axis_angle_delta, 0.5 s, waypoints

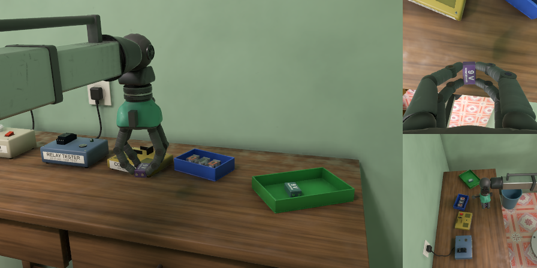R 395 689 78, 0 0 -100, 97 -25 0, 20, tips 19 -19 146, 18 17 146, -18 17 146, -18 -19 146. Camera 450 -146 411, 8 95 -30, 100 -10 -2

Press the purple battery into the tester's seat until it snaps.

position: -0.9 10.5 0.0; rotation: 0.00 0.00 1.00 32.4; gripper: 0.6; thumb: 0.0 1.5 -0.6; index: 0.0 -2.2 -1.0; middle: 0.0 -2.0 -0.9; ring: 0.0 2.0 -0.8
